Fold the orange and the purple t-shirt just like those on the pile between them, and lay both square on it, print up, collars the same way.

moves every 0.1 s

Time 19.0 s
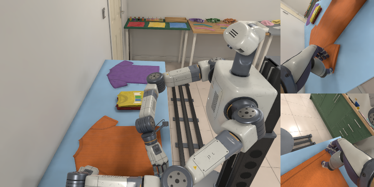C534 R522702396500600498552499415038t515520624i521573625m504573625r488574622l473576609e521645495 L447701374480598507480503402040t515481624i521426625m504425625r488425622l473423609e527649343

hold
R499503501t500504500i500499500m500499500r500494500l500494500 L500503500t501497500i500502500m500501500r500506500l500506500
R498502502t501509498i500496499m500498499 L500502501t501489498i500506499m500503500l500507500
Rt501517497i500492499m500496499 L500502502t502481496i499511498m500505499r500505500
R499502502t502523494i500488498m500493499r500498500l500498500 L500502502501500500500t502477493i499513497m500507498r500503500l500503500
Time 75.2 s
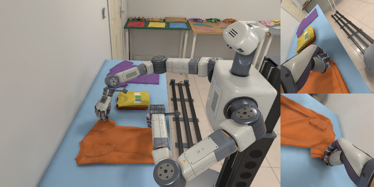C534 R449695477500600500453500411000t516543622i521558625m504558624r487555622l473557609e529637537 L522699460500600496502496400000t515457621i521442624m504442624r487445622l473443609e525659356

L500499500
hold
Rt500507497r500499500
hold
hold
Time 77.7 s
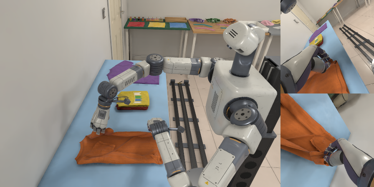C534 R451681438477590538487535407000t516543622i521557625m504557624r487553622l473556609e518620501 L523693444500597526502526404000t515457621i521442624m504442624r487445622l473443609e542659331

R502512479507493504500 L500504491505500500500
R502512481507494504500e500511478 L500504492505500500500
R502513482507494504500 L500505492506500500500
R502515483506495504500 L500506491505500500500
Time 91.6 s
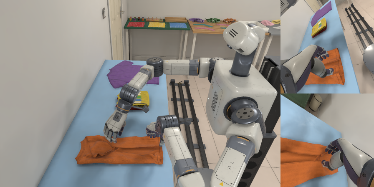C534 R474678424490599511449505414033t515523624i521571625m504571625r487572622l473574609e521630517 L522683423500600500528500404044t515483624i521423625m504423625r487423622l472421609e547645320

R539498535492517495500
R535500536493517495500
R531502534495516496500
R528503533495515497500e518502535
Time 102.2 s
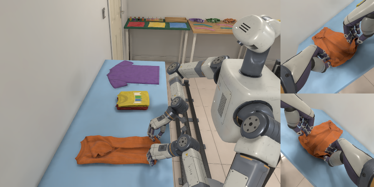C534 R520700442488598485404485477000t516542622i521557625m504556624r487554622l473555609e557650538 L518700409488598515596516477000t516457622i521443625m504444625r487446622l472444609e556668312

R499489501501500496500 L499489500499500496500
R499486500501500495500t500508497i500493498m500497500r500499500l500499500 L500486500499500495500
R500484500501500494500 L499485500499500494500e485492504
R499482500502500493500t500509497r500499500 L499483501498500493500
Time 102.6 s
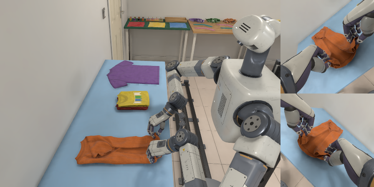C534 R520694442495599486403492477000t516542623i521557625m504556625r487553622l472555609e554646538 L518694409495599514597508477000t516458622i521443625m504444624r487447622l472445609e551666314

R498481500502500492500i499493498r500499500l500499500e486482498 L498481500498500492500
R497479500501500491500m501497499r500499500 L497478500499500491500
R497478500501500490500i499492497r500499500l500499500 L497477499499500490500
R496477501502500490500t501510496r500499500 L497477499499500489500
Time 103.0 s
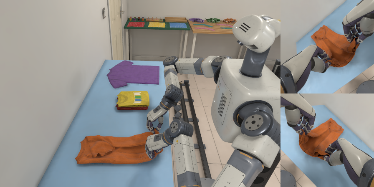C534 R519687442506599488403504477000t516542623i521557625m504555625r487552622l472554609e549639537 L517687409506599512597497477000t516458622i521443625m504444624r487447622l472445609e544662317

R495478501502500490500 L497478499499500490500
R495479500501500491500 L495479500499500491500
R494480500501500491500 L495480500498500491500
R493481501501500492500 L494481500498500492500
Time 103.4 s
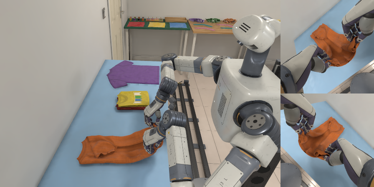C534 R518678442519598490404517478000t516542623i521557625m504556625r487551622l472553609e545632536 L516678408520598510596483477000t516457622i521443625m504444624r487447622l472445609e538658320

R492483501501500493500 L493484499499500493500
R493486501500500495500e495487499 L493486500500500494500
R494488500500500496500 L494488500500500496500
R496493500
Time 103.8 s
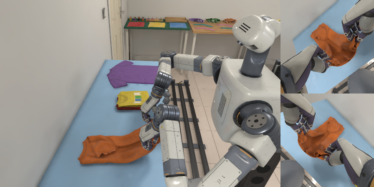C534 R515672443527596490406525478000t516542623i521557625m504556625r487551622l472553609e542627535 L514672408528596509594475477000t516457622i521443625m504444624r487447622l472445609e534655323

hold
L500500500
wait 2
R500499500500500499500 L500499500500500499500
R499495500 L499495500e495492500
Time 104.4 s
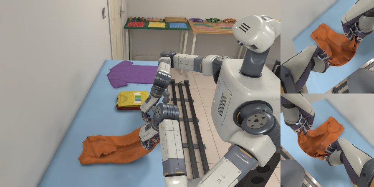C534 R515671443529595490406526478000t516542623i521557625m504556625r487551622l472553609e542627535 L514671408529595509594474477000t516457622i521443625m504444624r487447622l472445609e533654323

R498489500501500498500 L498489500499500498500e491485499
R496486500501500498500 L496486500499500498500e489479498
R493485500501500497500 L494484500499500497500e488476497
R491484501501500497500 L493484500500500497500e489476497
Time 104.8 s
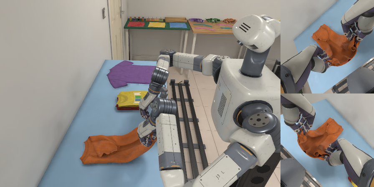C534 R513665443532594492407529478000t516542623i521557625m504556625r487551622l472553609e540624534 L512665408532594508593471477000t516457622i521443625m504444624r487447622l472445609e529647322

R489484501501500497500 L491485499500500497500e491479500
R488486501501500497500 L488486499499500497500e491479501
R485487500500500497500 L486487500499500497500e492480499
R480488500500499497500 L481488501500499497500e492482503
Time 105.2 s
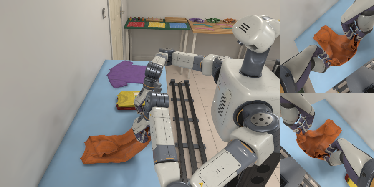C534 R507659443536593492408534478000t516542623i521557625m504556625r487551622l472553609e538621532 L507659408536593507592467478000t516457622i521443625m504444624r487447622l472445609e525638322

R477490500501499497500 L478490500500499497500
R474493500501499497500 L474492500499499497500
R471495500501499498500 L472495499499499498500
R470499499501499498500 L472500500499499498500
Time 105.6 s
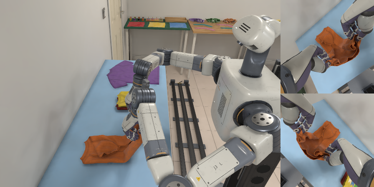C534 R498657443539592494410537477000t516542623i521557625m504555625r487551622l472553609e534619527 L498656408539592507590463479000t516457622i521443625m504444624r487447622l472445609e522634325

R470503499501499498500 L472504500499498497500
R471508499501499497500 L472507499499498497500
R471510500500499497500 L472509499500499498500
R473511500500499498500 L474511500500500498500
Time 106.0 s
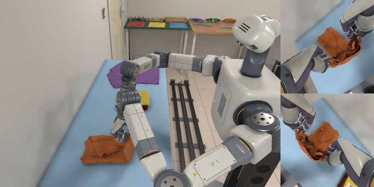C534 R485659443544590495412542476000t516542623i521557625m504555625r487551622l472553609e530620521 L485659408543590507589458481000t516457622i521443625m504444624r487447622l472445609e520634329

R476511500501500499500 L476511500500500498500
R478512500501500499500 L478512500
R480512500501500498500 L480512500499499499500
R483512499 L483513500
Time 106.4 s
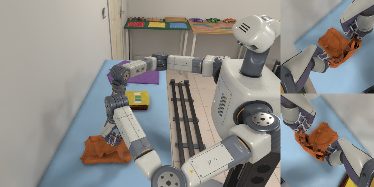C534 R476664443546588497414544476000t516542623i521557625m504555625r487551622l472553609e527622515 L476664408546589506588456482000t516457622i521443625m504444624r487447622l472445609e519635332

R485512500500500499500 L485512500500500499500
R487511500e497501493 L488511500500500499500
R490510500 L490510500
R494506500 L494506500
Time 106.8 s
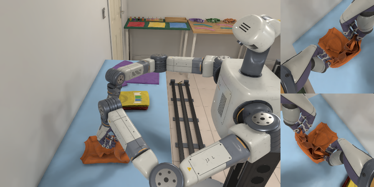C534 R471669443547588497414545476000t516542623i521557625m504555625r487551622l472553609e525622512 L472669408547588506587455482000t516457622i521443625m504444624r487447622l472445609e518635335

hold
hold
hold
hold
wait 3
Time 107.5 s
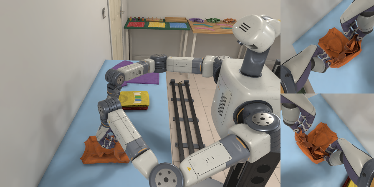C534 R471669443547588497414545476000t516542623i521557625m504555625r487551622l472553609e525623512 L471669408547588506587455482000t516457622i521443625m504444624r487447622l472445609e518636335

R494502500 L494503500
R487505500 L487505500500500501500
R481508500500499501500 L482508500500500502500
R479509500 L480509500500499502500
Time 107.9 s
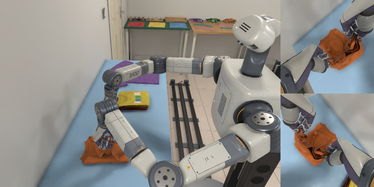C534 R466671443547588497414544476000t516542623i521557625m504555625r487551622l472553609e524623509 L467670408546589506588456482000t516457622i521443625m504444624r487447622l472445609e517636337

R477510500500499502500 L478510501501499502500
R476511500499500503500 L477511500501499502500
R475513500499500504500 L476513500500499503500
R474514501499500503500 L475514500500499503500
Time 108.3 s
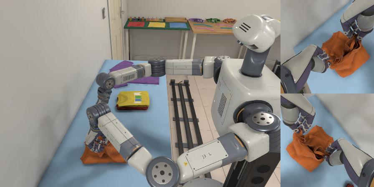C534 R456675443544590496413541475000t516542623i521557625m504555625r487551622l472553609e522625502 L457675408543590508589458483000t516457622i521443625m504444624r487447622l472445609e516636342

R474515500499499504500 L475515500
R474516500499499505500 L475516499500499502500
R476517500499499505500 L476517500500499502500
R478517500499500505500 L478517500500500503500
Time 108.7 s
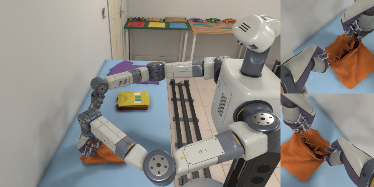C534 R445682443539592495411536473000t516542623i521557625m504555625r487551622l472553609e520627494 L447682408541591508590461484000t516457622i521443625m504444624r487447622l472445609e515636349

R481516499499500505500 L481516499500500503500
R484515499499500505500 L483515499500500503500
R486514499499500505500 L485514500500500503500
R487513500500500504500 L488513500500500503500
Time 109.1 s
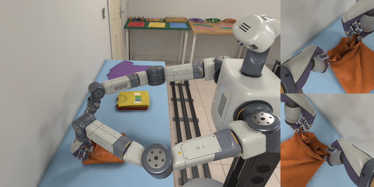C534 R438688443533594494409530472000t516542623i521557625m504555625r487551622l472553609e519630487 L440688408538592508592464483000t516457622i521443625m504444624r487447622l472445609e514637355

R489511500500500504500 L490511500499500503500
R492509500501500504500 L492510499499501504500
R494508500501499504500 L494508500499501504500
R495507500501499503500 L495507501499500503500
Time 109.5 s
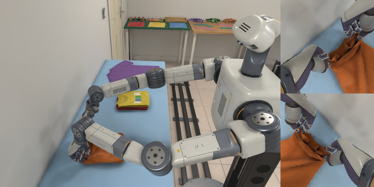C534 R435692443528596495407526472000t516542623i521557625m504555625r487551622l472553609e519631483 L436692408534594507593468483000t516457622i521443625m504444624r487447622l472445609e514638358

L497504501
R499502499500500501500 L499502500
hold
hold
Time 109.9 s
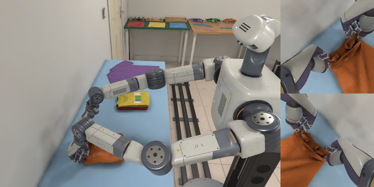C534 R433694443526596495407524472000t516542623i521557625m504555625r487551622l472553609e519632482 L435694408532594507594469483000t516457622i521443625m504444624r487447622l472445609e514638359

hold
hold
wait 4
R500502500500500499500 L499503500499500496500
R501505500500500498500 L499506500499500493500
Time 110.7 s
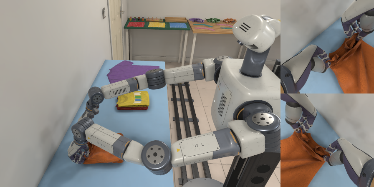C534 R434694443526596495407524472000t516542623i521557625m504555625r487551622l472553609e519632482 L435694408533594506594469484000t516457622i521443625m504444624r487447622l472445609e513637360

R501506500501500497500 L500506502499500492500
R501506501 L501506501498501492500
R500504499t500506498i500494498m500498499r500502500l500501500 L501504501t500496499i500505499m500501500r500499500l500499500
R500504500t499497501i500500499m500503500r500507500l500506500 L500503500t500504501i500499500m500497501r500494500l500494500
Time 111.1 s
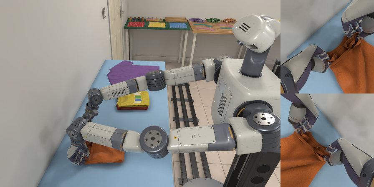C534 R434696443529596496408527472000t516542623i521557625m504555625r487552622l472554609e519632478 L436696408544590504589458484000t516458622i521443625m504444624r487447622l472445609e513633372

R498503500500500501500t499491501i500504500m500506500r500510500l500509500 L498502499500500503500t499509502i500496500m500495501r500492500l500493500
R497501500499500503500t499489501i500506500m500507500 L497501499501499506500t499512502i500493500m500492500r500492500l501493500
R496500499498500505500t499490501i500506501m500506500r500507500l500507500 L497500498502499507500m500494500r500493500l500493500
R496500500498500505500t500493500i500505500m500505500r500506500l500507500 L496499499502500507500t500507500i500495500m500495500r500494500l500493500
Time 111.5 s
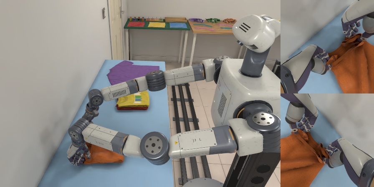C534 R433697443526597495407523472016t515531624i521563625m504563625r487562622l472563609e520633480 L434697408538593506592464484016t515469624i521437625m504437625r487438622l472436609e513636366

R495499500499500505500t500496500i500504500m500504500r500505500l500506500 L495499500501500507500t500504500i500496500m500497500r500495500
R493499501499500505500t500496500i500504500m500504500r500505500l500505500 L494499500501500507500t500505500i500496500m500496500r500495500l500495500e502503486
R492500500498500504500i500503500 L493499500502500507500r500497500e501502487
R491500500498500504500t500497500i500503500m500503500r500503500l500503500 L492499499502500507500t500503500i500497500m500497500r500497500l500497500
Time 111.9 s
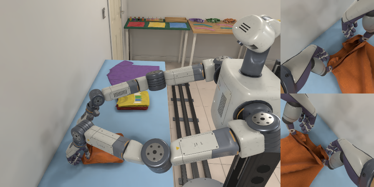C534 R430697443519598493406516471026t515526624i521567625m504567625r487568622l472570609e520634482 L432696408528596507595473483026t515474624i521433625m504432625r487431622l472430609e514638360

R491498499498500506500 L491498499501500508500r500499500
R491497500498500507500e500499507 L491497499501500507500
R491496501498500506500 L491495500501500506500
R491493500499500505500 L491493500501500506500
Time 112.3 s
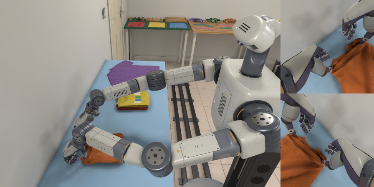C534 R427696443512599491405509471030t515525624i521569625m504569625r487570622l472572609e520634483 L428695408520598509597482483029t515475624i521431625m504431625r487430622l472428609e514639358

R492489499499501505500 L492490499501500505500
R494484499499500505500 L494485499501500505500
R497480501499500504500 L497480500501500504500
R499478501499500503500 L499478500500500503500
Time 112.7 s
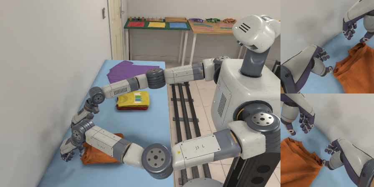C534 R423690443504599489404501471030t515525624i521569625m504569625r487570622l472572609e520632486 L425690408512599510598490482030t515475624i521431625m504431625r487430622l472428609e514638355

R500486500499500501500 L500485500
R501495499
R500500499
hold
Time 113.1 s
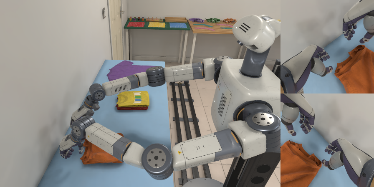C534 R423686442504599488404500471030t515525624i521569625m504569625r487570622l472572609e520631488 L425686408511599510598491482030t515475624i521431625m504431625r487430622l472428609e514636354

hold
R502495500t500499500 L501496500
R504491500500501501500i500501500m500501500r500501500l500501500 L502493500t500501500r500499500
R506488500 L503491498500501501500
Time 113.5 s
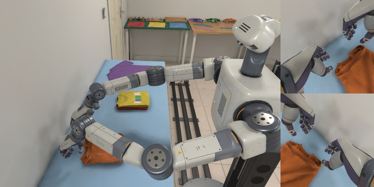C534 R424684442503599488404500472030t515524624i521570625m504570625r487570622l472572609e520631490 L425684407511599510598491482030t515475624i521431625m504431625r487430622l472428609e514636353

R508487499500501502500t500498500i500502500m500501500r500501500l500502500 L505491497500502501500m500499500l500499500
R511487498500501503500i500501500r500501500 L506490496500503501500
R515488498500501503500t500498500i500502500m500502500r500502500l500502500 L508489495500504501500i500499500
R518490497499502504500 L511489494500505502500
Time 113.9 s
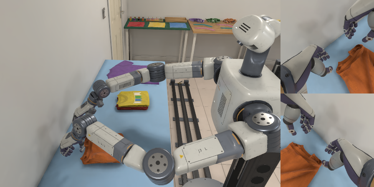C534 R428679442499599488404496473034t515522624i521571625m504571625r487572622l472574609e522630499 L427680406509599509597493479031t515476624i521430625m504430625r487429622l472427609e514636348

R521492496499503505500t500497500i500502500m500503500r500503500l500503500e508497527 L514489492500506502500t500501500
R527495495499503507500i500502500 L519489488499508502500
R532497494500503508500t501496500i500504500m500504500r500504500l500504500 L524489484499511503500i500499500m500499500r500499500l500499500
R541499491500504510500 L533489478499514504500e519501454
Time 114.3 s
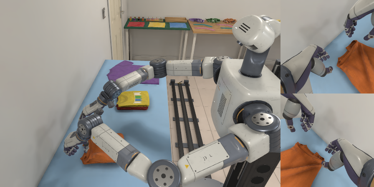C534 R438677440489599488404486477040t515519624i521574625m504574625r487575622l472577610e526630511 L435676401506600507595497468032t514477624i521429625m504430625r487429622l472427609e518637336

R547499488500504512500t500496500i500504500m500504500r500504500l500504500 L540490474500517505500e525501448
R550500487500505514500 L544492471500519505500e529500448
R550501487500505514500t500496500i500503500m500503500r500503500l500503500 L545495471500520505500
R548504487500505514500 L542497474500520504500
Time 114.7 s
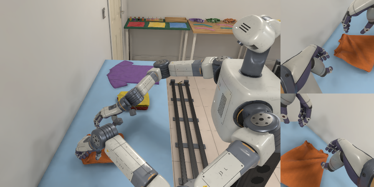C534 R457676435470595490407468484048t515515624i521578625m504579625r487579622l472581610e533637519 L452672390500600506583503445033t514477624i521429625m504429625r487428622l472427609e529637315

R546509487500505515500t500497500i500503500m500503500r500503500l500503500 L540499476500520504500
R543514487501506514500e510530495 L538500478500519504500
R540517488501506513500t500498500i500502500m500502500r500502500l501502500e509529490 L535500480501518504500
R533518490501504512500e509526490 L530501482501516503500
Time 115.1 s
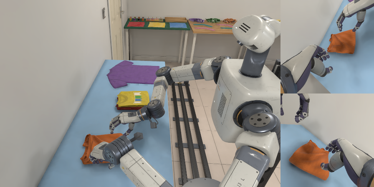C534 R475681430450586493414450491054t515513624i521581625m504581625r487582622l472584610e537649518 L467672381495600507565508424033t514477624i521429625m504429625r487428622l472427609e543636301

R525516493500503510500t500498500i500502500m500501500r500501500l500501500e509522492 L523501486502513502500
R517514496500502507500i500501500m500501500r500501500 L516500490502510501500
R512511497500501506500i500501500m500501500r500501500 L511501493501507501500
R508508498500501505500 L509501495501505501500
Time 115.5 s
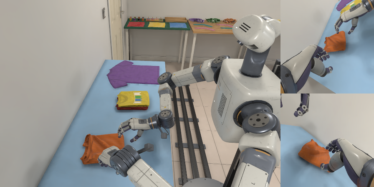C534 R482686428440580495420440494057t515511624i521583625m504582625r487583622l472585610e541656516 L475672376493599510553512416033t514477624i521429625m504429625r487428622l472427609e550635296

R507508498500500504500 L508501496502505500500
R505506499500500503500 L505500496501504500500
R504506499500500502500 L504501497501503500500
R502505500
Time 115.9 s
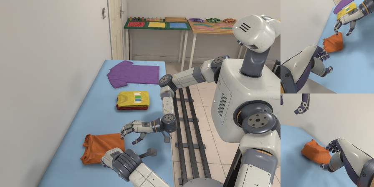C534 R485689428436577495423436494057t515511624i521583625m504583625r487583622l472585610e543659515 L478672375493599512547514413033t514477624i521429625m504429625r487428622l472427609e552635294

R501504500 L501501499
hold
hold
hold
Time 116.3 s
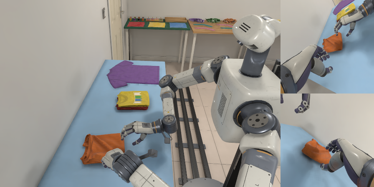C534 R485690428436577495424436494057t515511624i521583625m504583625r487583622l472585610e543660515 L478673374493599512547514413033t514477624i521429625m504429625r487428622l472427609e552635294

R497504498500502503500i500499500
R494508497499503506500
R492511497499502508500
R491511499500501508500
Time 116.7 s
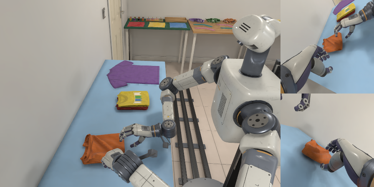C534 R482693427430571497429430497057t515511624i521582625m504583625r487583622l472585610e543663512 L478673374493599512547514413033t514477624i521429625m504429625r487428622l472427609e552635294

R491510499500500506500e499503495
R491508499500500505500t500501500r500499500l500499500e498501496
R491505500t501506500i500497500m500499500
R493504500t500501500i499500500m499500500
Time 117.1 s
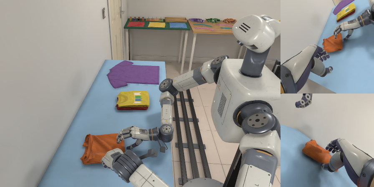C534 R479696427426567497433426497053t515514624i521581625m504582625r487583622l472584610e543664510 L478673374493599512547514413033t514477624i521429625m504429625r487428622l472427609e552635294

Rm500499500
R498500500i500501500
hold
R500500500
hold
R500501500t500503500i500499500r500497500l500497500
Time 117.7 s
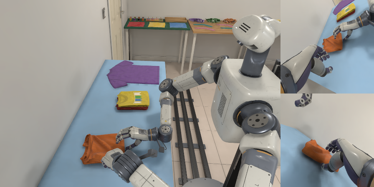C534 R478696427426567497433426497055t515512624i521582625m504582625r487582622l472584610e543664510 L478673374493599512547514413033t514477624i521429625m504429625r487428622l472427609e552635294

R498501500t501509500i500496500m500498500
R496502500t500505500i500495500m500495500r500495500l500497500
R495502500i500496500l500497500
R496503500t500502500i500495500m500495500r500495500l500497500
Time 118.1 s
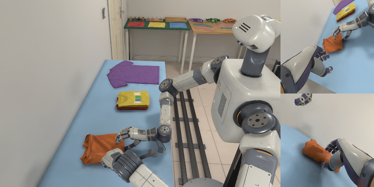C534 R476697427426567497433426497044t515518624i521577625m504578625r487578622l472580610e543664510 L478673374493599512547514413033t514477624i521429625m504429625r487428622l472427609e552635294

R497503499t500499500i500499500m499500500r500495500l500494500
R498503499t500505500i500497500m500499500r500495500l500494500
R498502500t500503500i500496500m500495500l500498500
R498502500t500504500i500495500m500495500r500495500l500496500
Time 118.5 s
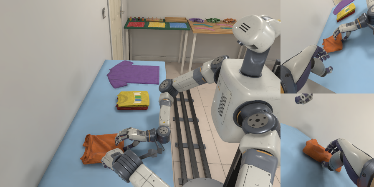C534 R475698427426567497433426497038t515521624i521573625m504575625r487572622l472574610e543664509 L478673374493599512547514413033t514477624i521429625m504429625r487428622l472427609e552635294

R499502500t500503500i500495500m500495500
R499502500t500504500i500495500m500495500r500495500l500496500
R499502500t500504500i500495500m500495500l500496500
R499502500t500504500i500495500m500495500r500495500l500494500
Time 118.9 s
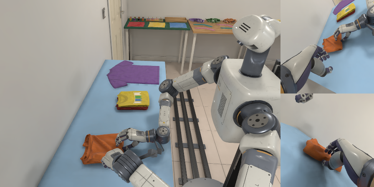C534 R475698427426567497433426497027t515525624i521566625m504568625r487566622l472570610e543664509 L478673374493599512547514413033t514477624i521429625m504429625r487428622l472427609e552635294

R499503500t500504500i500496500m500495500
Rt500504500i500495500m500495500r500495500l501494500
R499502500t500504500i500495500m500495500r500495500l501493500
Rt500504500i500495500m500495500r500495500l500494500
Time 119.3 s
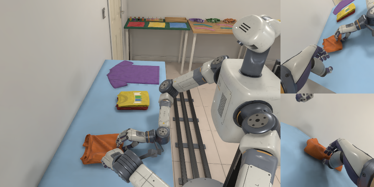C534 R475699427426567497433426497017t516529624i521561626m504562625r487561622l473562610e543665509 L478673374493599512547514413033t514477624i521429625m504429625r487428622l472427609e552635294

R500501500t499504500i500494500m500495500r500494500l500494499
R500501500t499504500i500494500m500495500r500494500l500494499
Rt500504500i500494500m500495500r500494500l500494500
Rt500505500i500493499m500495500r500494500l500495500
